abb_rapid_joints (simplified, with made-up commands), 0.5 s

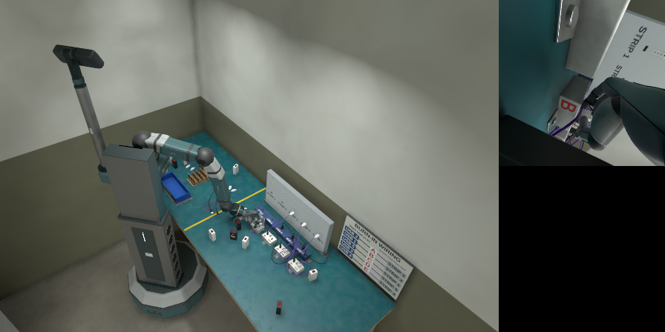R joints 92 89 79 -61 -73, 7 -661 34, -60 -69 -40, 74 -67 4, 0, tips 11 36 105, 18 59 109, 6 45 62. Torso joints 819. Base. Camera -1308 -837 1617, 75 14 -65, 20 -98 1
MoveAbsJ [92.2,89.5,79.0,-61.3,-73.5], v10, fine, tool0;
g_MoveTo 0.4;
Set_thumb [10.9,36.5,105.0];
Set_index [18.1,58.6,108.6];
Set_middle [6.2,45.3,62.2];
Set_torso [818.6];
Set_base [0.0,0.0,0.0];

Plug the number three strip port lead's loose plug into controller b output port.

MoveAbsJ [92.1,89.6,79.3,-61.4,-73.8], v10, fine, tool0;
g_MoveTo 12.3;
Set_thumb [16.8,25.1,107.2];
Set_index [18.3,69.7,107.8];
Set_middle [6.2,41.9,72.7];
